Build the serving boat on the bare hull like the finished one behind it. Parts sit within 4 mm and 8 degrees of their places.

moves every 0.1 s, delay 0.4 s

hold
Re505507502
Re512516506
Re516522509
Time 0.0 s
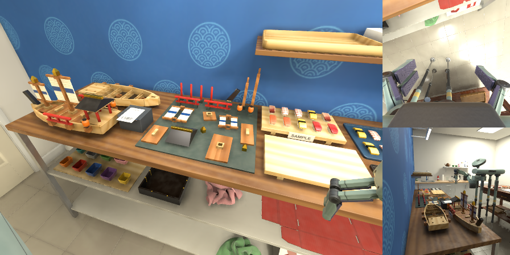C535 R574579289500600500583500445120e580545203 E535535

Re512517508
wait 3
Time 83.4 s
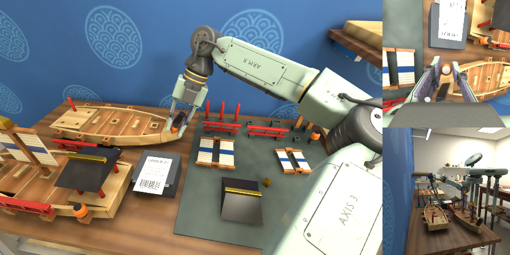C540 R479589357460590481409462515024e565549307 E529540

R438495506492517497500e454501526
R439495506492517498500e452501523
R438496507491517498500e448497519
R439496508492517497500e445493514
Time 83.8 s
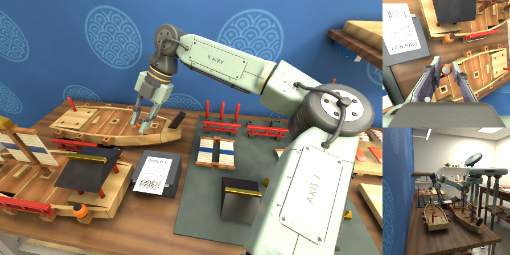C540 R452586358456588481416467544024e549549319 E529540

R438497510492517497500e441494511
R438499512493516497500
R438502514493515498500
R441505515494515498500
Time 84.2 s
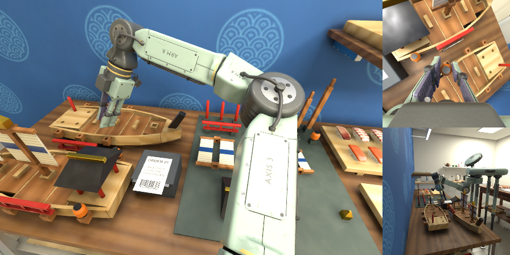C540 R425584361455587480429479567024e525548328 E529540

R444510517494514498500
R449514517495512498500
R464517513497509498500
R478519509498507499500
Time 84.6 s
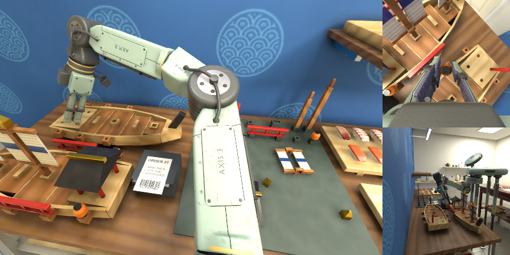C540 R399584365455587480445491583024e497549329 E529540

R490516506499505500500
R496513504499503500500
R498507502
hold
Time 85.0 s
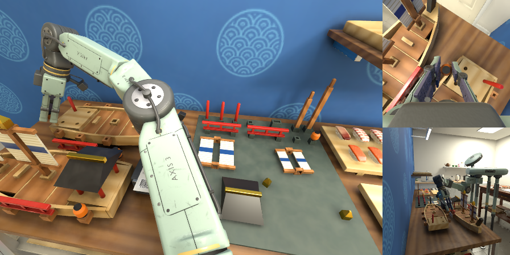C540 R380590370455587480459500591024e474556325 E529540

hold
hold
hold
R501501500
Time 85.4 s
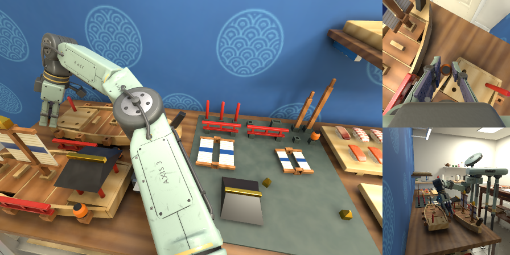C540 R377595372455587481463501593024e473558325 E529540

R501502499
R501504499
R500505499
R500509500
R500512501
